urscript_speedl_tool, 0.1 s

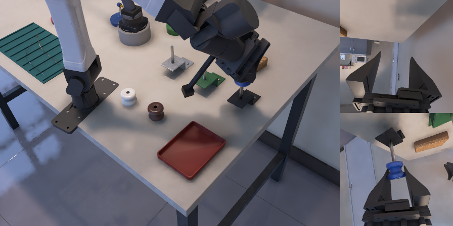R 146 528 601, 68 62 38, -47 -2 88, 38. L 261 524 1028, 66 58 -48, 64 -10 76, 75. Camera 636, -4 73 68, 100 5 0

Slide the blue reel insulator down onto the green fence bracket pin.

speedl(in_tool([-0.049, 0.010, -0.056, 0.00, 0.05, 0.04]), a=5) # right
rq_move(161) # right
speedl(in_tool([0.000, 0.000, 0.000, 0.00, 0.00, 0.00]), a=5) # left
rq_move(0) # left
